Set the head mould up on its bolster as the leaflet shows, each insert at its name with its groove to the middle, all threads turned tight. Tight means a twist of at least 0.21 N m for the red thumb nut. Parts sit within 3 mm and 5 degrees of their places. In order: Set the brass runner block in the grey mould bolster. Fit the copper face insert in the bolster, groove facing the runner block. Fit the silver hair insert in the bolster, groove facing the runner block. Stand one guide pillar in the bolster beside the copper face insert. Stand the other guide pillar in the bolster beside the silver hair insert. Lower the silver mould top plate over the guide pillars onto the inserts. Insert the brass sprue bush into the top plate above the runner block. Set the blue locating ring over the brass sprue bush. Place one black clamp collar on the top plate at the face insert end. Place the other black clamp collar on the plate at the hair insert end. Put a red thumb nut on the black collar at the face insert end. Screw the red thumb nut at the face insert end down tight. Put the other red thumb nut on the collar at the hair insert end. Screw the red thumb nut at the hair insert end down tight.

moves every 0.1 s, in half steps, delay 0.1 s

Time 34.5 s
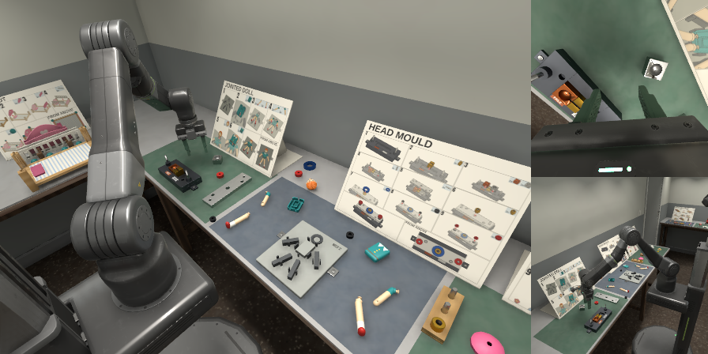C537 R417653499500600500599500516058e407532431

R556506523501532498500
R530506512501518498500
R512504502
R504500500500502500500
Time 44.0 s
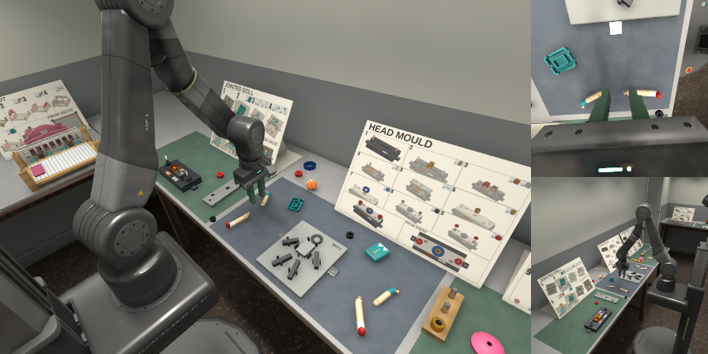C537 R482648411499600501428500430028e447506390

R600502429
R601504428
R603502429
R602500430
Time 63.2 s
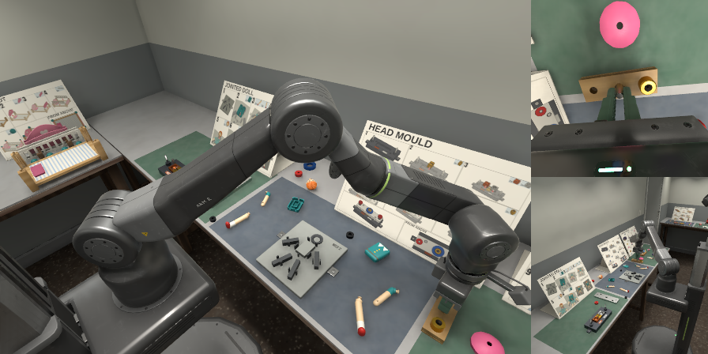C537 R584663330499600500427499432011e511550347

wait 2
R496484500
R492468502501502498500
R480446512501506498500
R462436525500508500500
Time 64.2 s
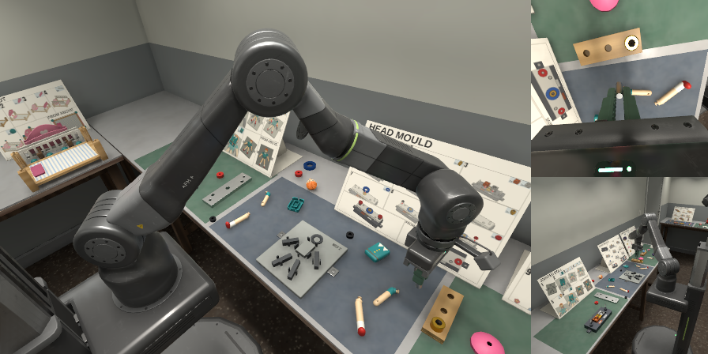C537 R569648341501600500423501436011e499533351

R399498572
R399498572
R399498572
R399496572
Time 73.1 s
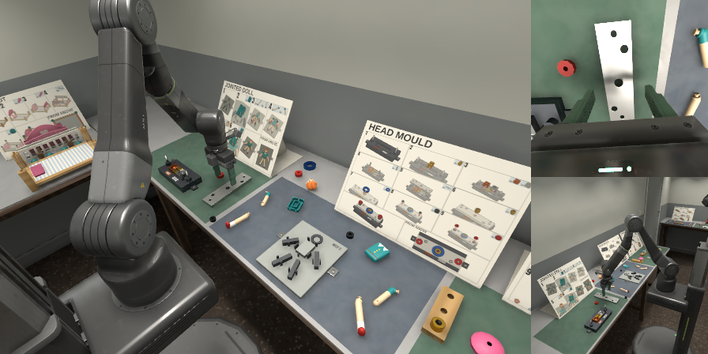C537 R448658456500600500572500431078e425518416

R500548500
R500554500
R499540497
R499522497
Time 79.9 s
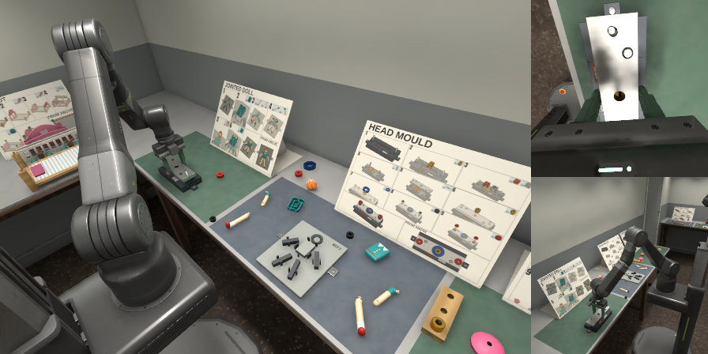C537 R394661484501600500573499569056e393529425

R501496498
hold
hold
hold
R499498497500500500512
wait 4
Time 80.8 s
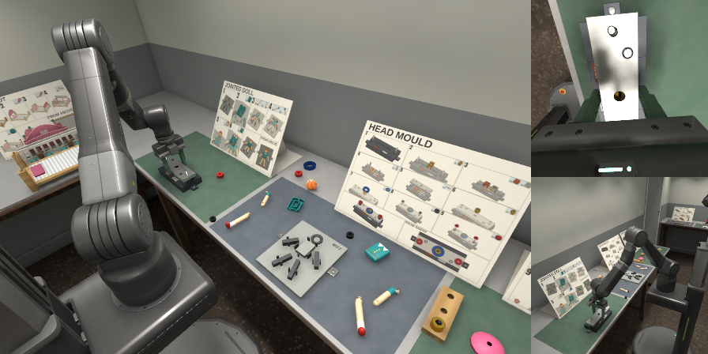C537 R394661484501600500573499569068e393529425

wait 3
R506490494
R513480489
R531468472
R551462453500498500474
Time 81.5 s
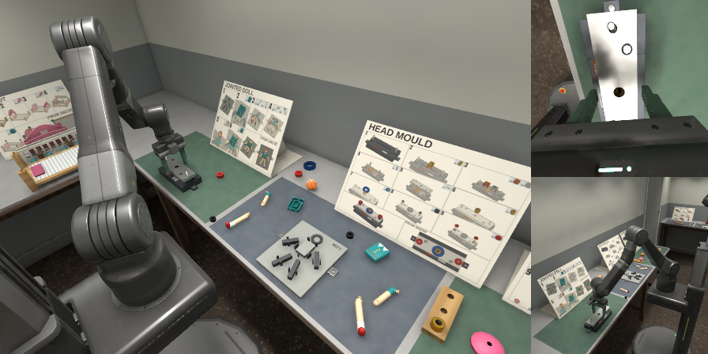C537 R395659482501600500573499569068e394528424

R572466435
R585476423
R591484417
R591490417
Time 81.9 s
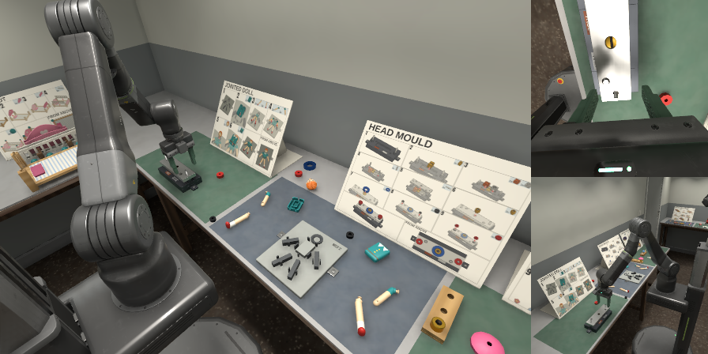C537 R410652469500600500572499569063e403518416

R591496417
R592498416
R593498417
R593498417
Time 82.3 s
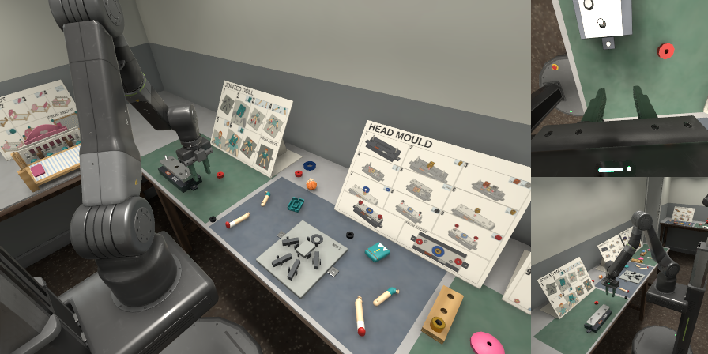C537 R431651451500600500572499569042e415511408

R591500417
R591500417
R593500417
R593498417
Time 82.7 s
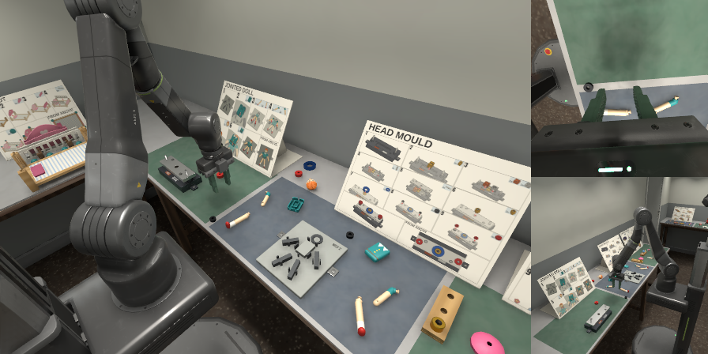C537 R451651433500600500572500569042e427508402

R592498418
R592500418
R592500418
R593500417
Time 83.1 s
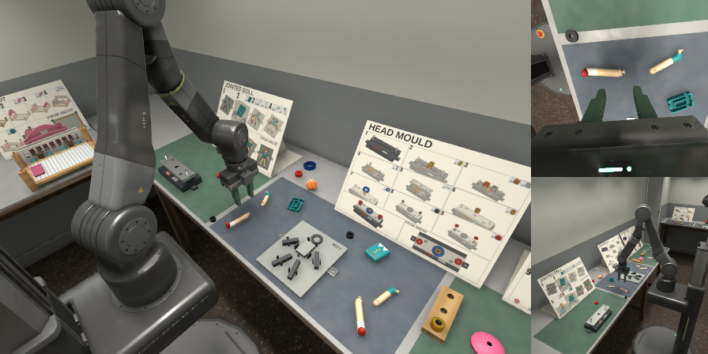C537 R472651415500600501572500569042e441507394

R593498417
R592498418
R592500418
R594500419
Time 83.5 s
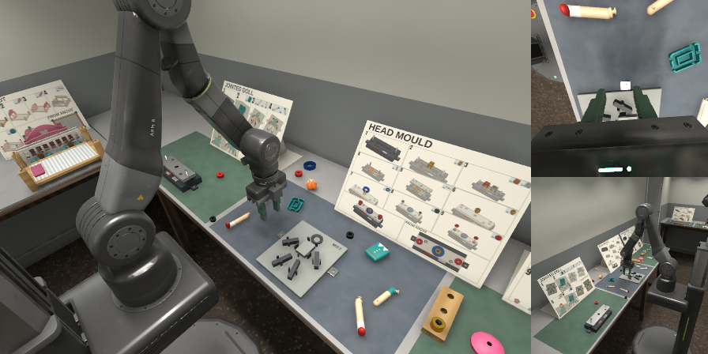C537 R492651396500600501572499569042e455508384

R595498418
R595498418
R592500418
R592500418
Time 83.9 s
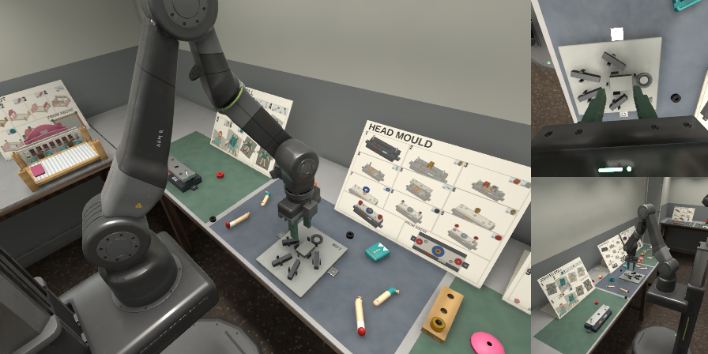C537 R513651378500600501572499569042e468510374

R595498418
R594498419
R592498418
R591498417
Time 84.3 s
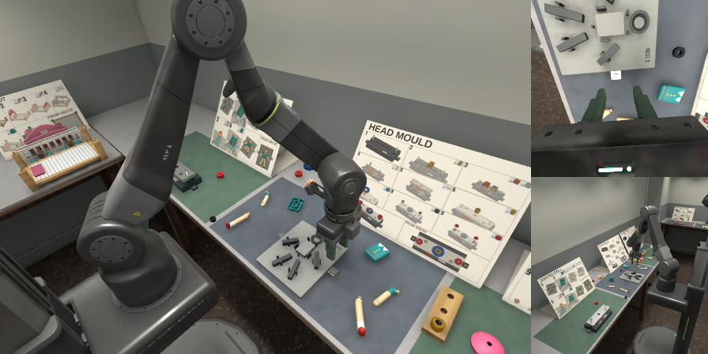C537 R533651360500600501572499569042e480516363

R590498419
R590498419
R590498419
R587498420
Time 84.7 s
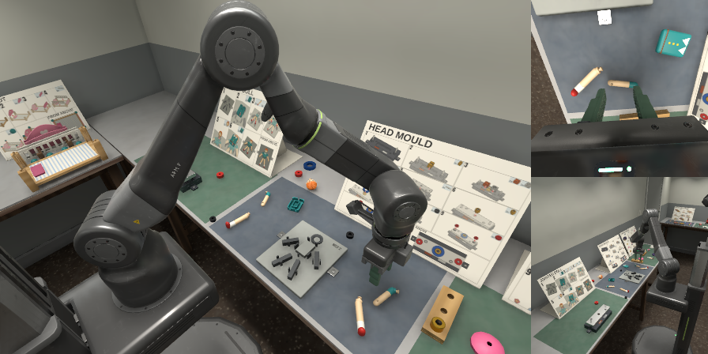C537 R554651341500600501572500569042e491524353

R581502426
R572504435
R547506455
R524506477
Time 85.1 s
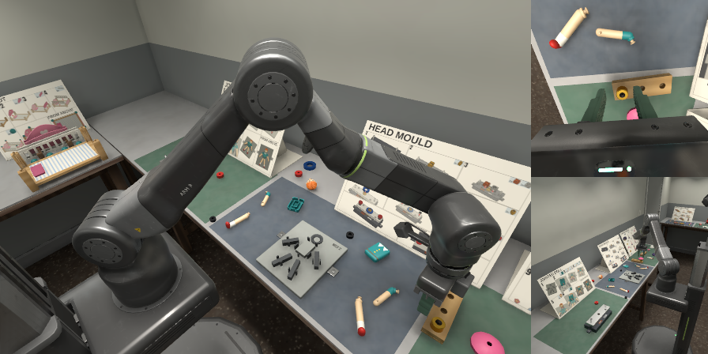C537 R573651325500600501572500569042e501536344

R510502490
R502500496
R498500499
hold
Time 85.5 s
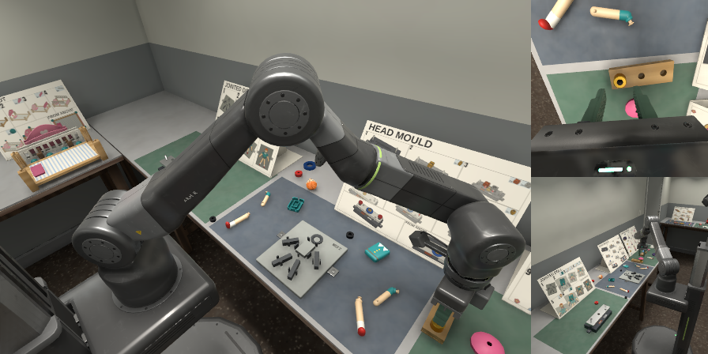C537 R577652321500600500572499569042e504539342

hold
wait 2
R496498503
R494498503
hold
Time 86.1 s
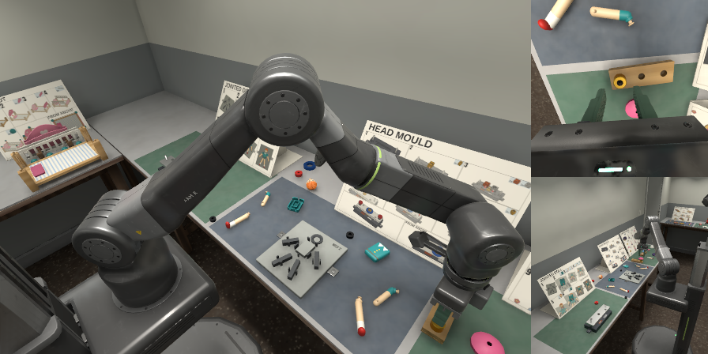C537 R576653322500600500572499569042e504539342

hold
hold
R500508500
R500522500
R501536498
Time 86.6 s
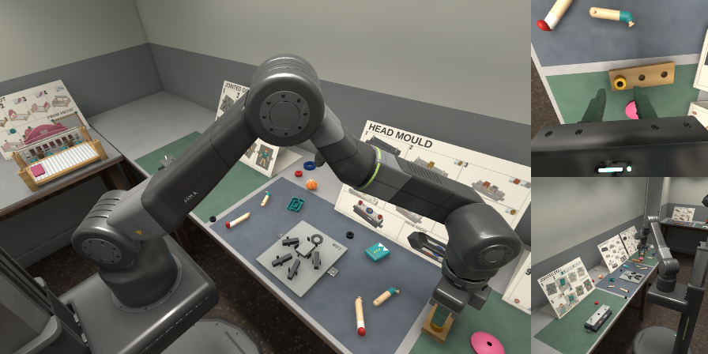C537 R576654322500600500572499569042e504539342

R501544498
R500542500
R497534501
R497522501
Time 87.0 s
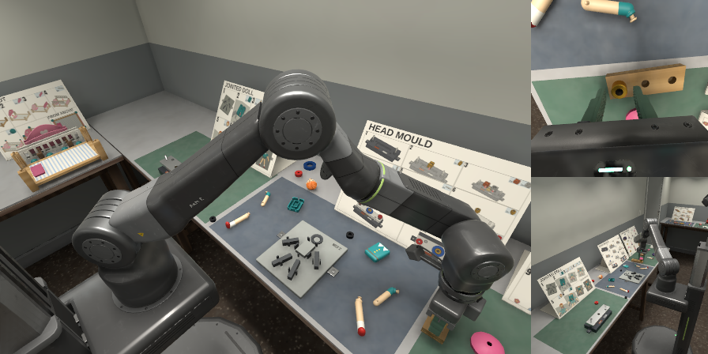C537 R577664322500600500572499569042e507545342

R498512499
R498504499
hold
R497498501
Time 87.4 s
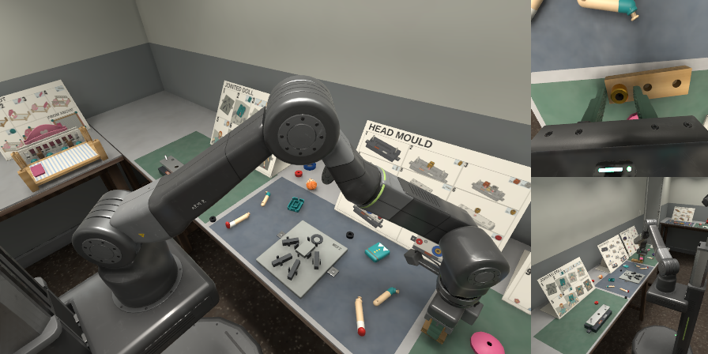C537 R577667321500600500572499569042e509547342

R497498501499500502460
R497498501499500502460
R497498501500500500460
hold
R498498499500500500470
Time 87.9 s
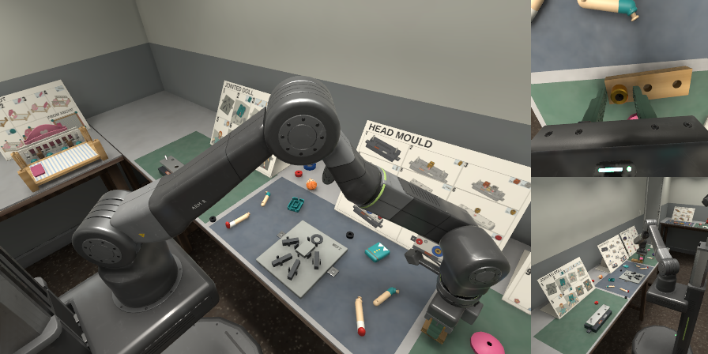C537 R577667322500600500572500569030e509548342

hold
hold
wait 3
R496484503
R491468504
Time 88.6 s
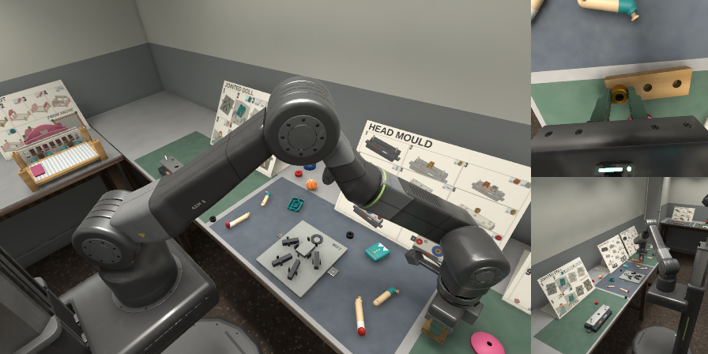C537 R577667322500600500572500569025e509548342

R479444514499502497500
R464430524
R443432542500502500500
R427450558
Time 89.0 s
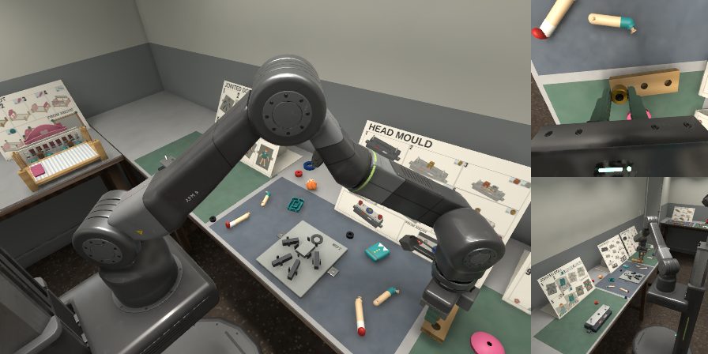C537 R573656325501600500573500569025e503538344

R416470570
R410488576
R407494579
R407496579
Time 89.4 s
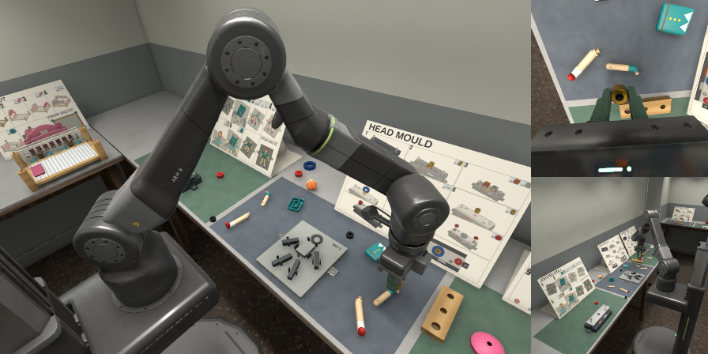C537 R555649339501600500573500568025e491524352

R407496579
R407496579
R409496580502500501500
R409496580
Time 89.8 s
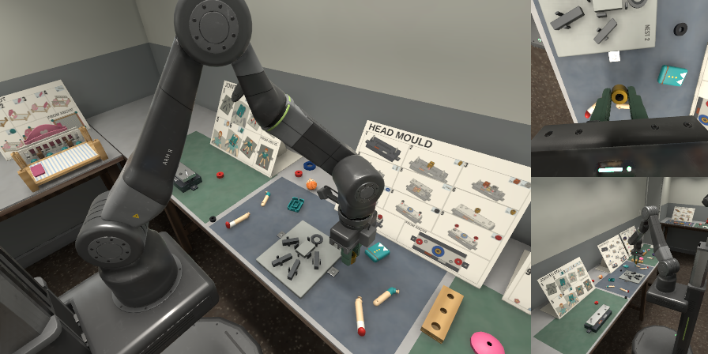C537 R535649357501600499573500568025e480515362

R407496579
R407496579
R407496579
R409496580
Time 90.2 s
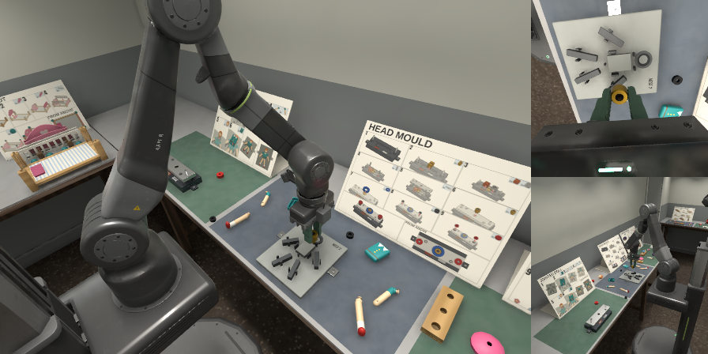C537 R512648377501600500573500568025e464508374

R409498580
R409498580
R409496580
R409496580
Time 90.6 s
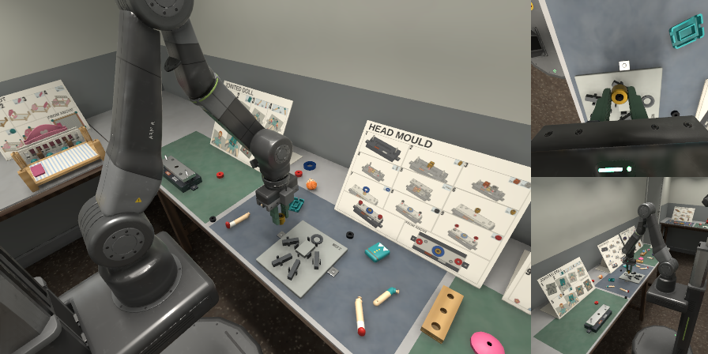C537 R494648393501600500573500568025e455506381

R409498580
R409498580
R409496580
R409496583
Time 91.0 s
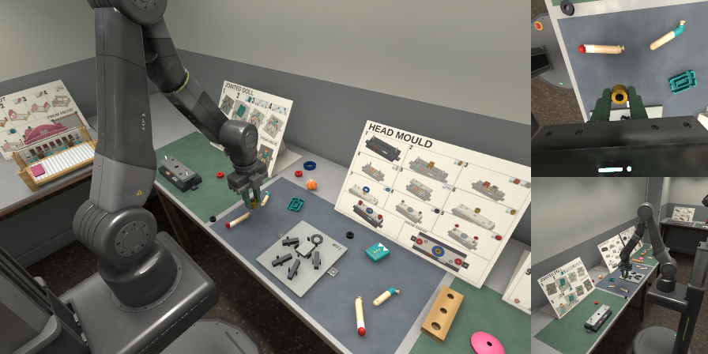C537 R474648410501600500573500568025e441505389

R409496583
R409498580
R410498581
R409496583501502503500
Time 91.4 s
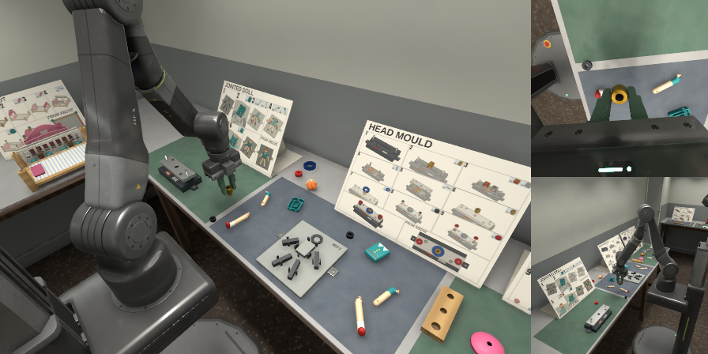C537 R454647428501600500573499568025e428505396

R409496583
R409496583
R409498583
R409498583
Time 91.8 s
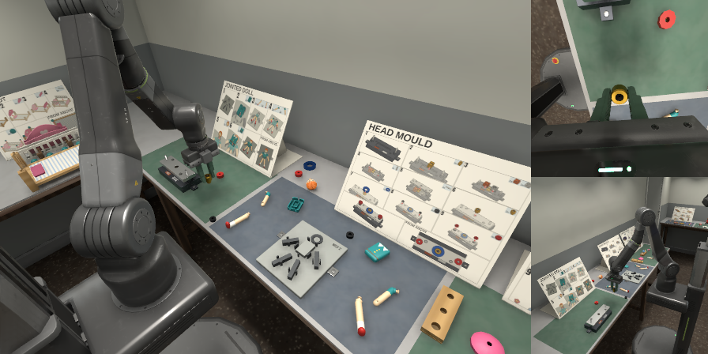C537 R433647446500600500574500567025e416508403

R410496581
R410496581
R410500581
R413502580502498501500
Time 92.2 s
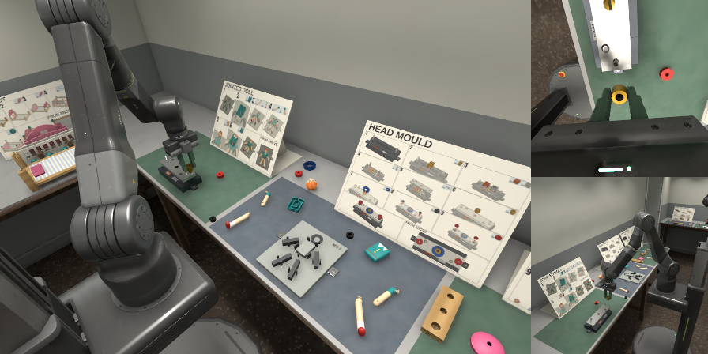C537 R413646464500600500574500567025e405513410

R425512575
R441520566502498501500
R464522544
R482518520500498500500
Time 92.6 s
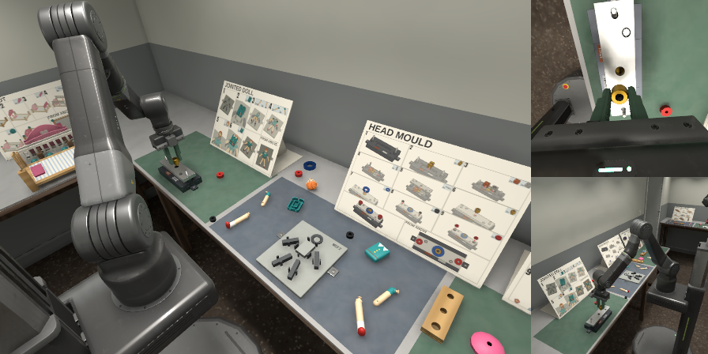C537 R396649480500600500573500568025e396521418

R493508508
R499502502
hold
hold
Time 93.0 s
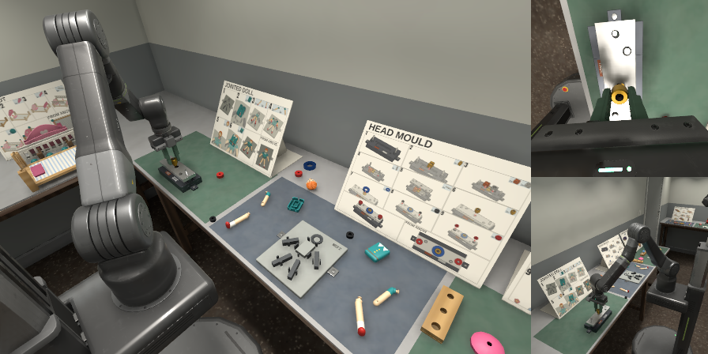C537 R394652484500600500572500569025e394525421

R501498498
hold
R502498496
R505498496
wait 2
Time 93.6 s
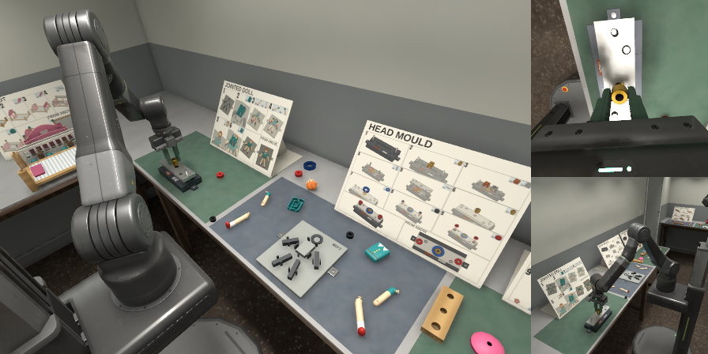C537 R394652483500600500573500569025e394525421

hold
R499500497
R499504497501498503500
R501508498
R501508498
R500506500
